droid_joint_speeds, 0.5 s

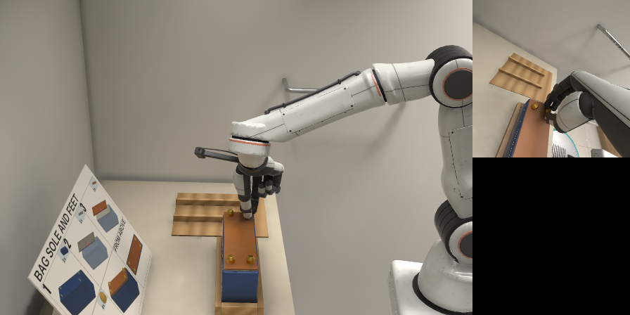R joints -5 11 107 -64 86 89, 557 -93 140, 0 0 -100, -6 -100 0, 10, tips 17 52 175, 33 81 176, 9 84 177, -13 57 87, -31 57 78. Torso joints 435. Base. Camera 431 1059 862, 12 -89 -45, -99 -16 4

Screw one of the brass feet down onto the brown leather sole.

[0.22, -0.48, 0.57, 0.30, -1.35, -0.90, 0.93, 0.010, -0.009, 0.004, 0.001, -0.003, 0.004, 0.000, -0.013, 0.002, -0.002, 0.000, 0.013, 0.001, -0.004, 0.012, 0.000, 0.000, 0.000, 0.000]
